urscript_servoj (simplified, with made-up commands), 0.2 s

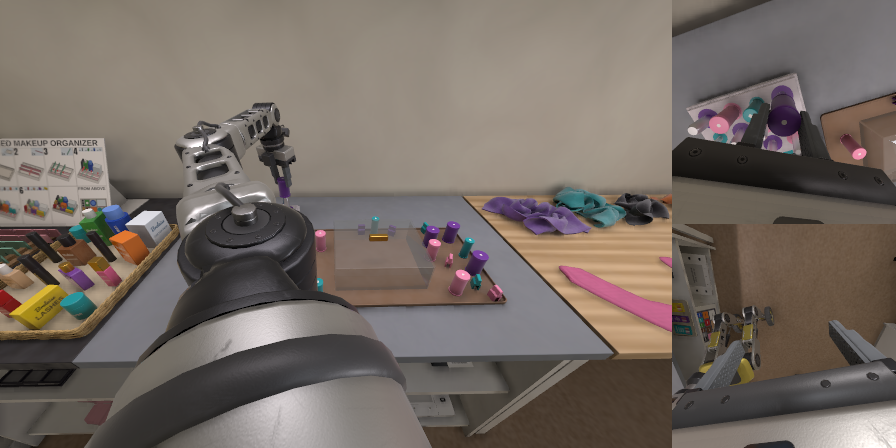R joints 17 136 2 96 138 -104 6, 281 -412 1223, 0 0 -100, 0 -100 0, 110. L joints 89 106 -84 44 89 -87 -20, 124 796 952, 10 9 -99, 67 -74 0, 36. Torso joints 383. Base. Head 71 36. Camera 68 83 1273, 26 77 -58, 95 -32 0
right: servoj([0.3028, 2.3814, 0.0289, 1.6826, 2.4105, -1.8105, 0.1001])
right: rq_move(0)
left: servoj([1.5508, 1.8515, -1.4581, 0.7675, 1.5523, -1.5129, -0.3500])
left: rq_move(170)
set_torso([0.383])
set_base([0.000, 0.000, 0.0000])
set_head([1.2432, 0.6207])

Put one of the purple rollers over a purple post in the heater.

left: servoj([1.5766, 1.8558, -1.5620, 0.7725, 1.6056, -1.4525, -0.3508])
left: rq_move(254)
set_base([0.000, 0.000, -0.0005])
